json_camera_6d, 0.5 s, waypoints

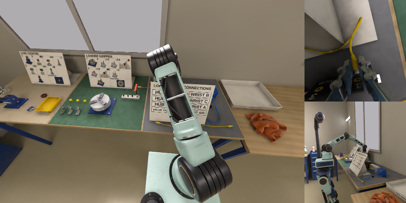R 61 -64 882, 0 72 70, -100 -6 6, 14. Base. Camera 1559, 0 -62 -79
{"arm": {"position": [0.061, -0.064, 0.882], "rotation": [-0.088, 0.695, -0.713, -0.996, -0.061, 0.063], "gripper": 0.014}, "base": [0.000, 0.000, 0.000]}

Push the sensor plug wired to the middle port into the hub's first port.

{"arm": {"position": [0.066, -0.072, 0.891], "rotation": [-0.087, 0.696, -0.713, -0.996, -0.061, 0.063], "gripper": 0.000}, "base": [0.000, 0.000, 0.000]}
